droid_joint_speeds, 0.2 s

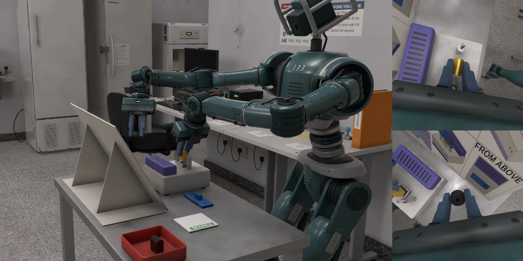R joints 82 20 -71 55 -91 78 -36, 641 -87 159, 16 40 -90, 93 -37 0, 26. L joints 78 33 -83 96 -92 60 -14, 502 22 117, 14 -51 -85, -96 -28 2, 17. Torso joints 427. Base. Camera 820 1393 503, -25 -94 -22, -97 25 1

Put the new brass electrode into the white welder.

[0.00, 0.00, 0.00, 0.00, 0.00, 0.00, 0.00, 0.83, -0.04, 0.01, -0.02, 0.01, -0.03, -0.04, 0.00, 1.00, 0.000, 0.000, 0.000, 0.00]
